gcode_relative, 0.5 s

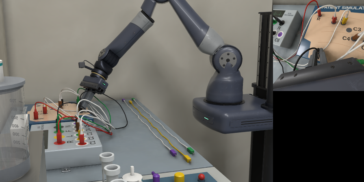R 621 -84 926, 54 31 -79, 49 -87 0, 11. Base. Camera 718 1206 1237, -23 -95 -20, -97 24 -2

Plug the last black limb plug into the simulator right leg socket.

G91 G1 X-0.8 Y0.0 Z-6.7 A0.0 B0.0 C0.0 S0.0
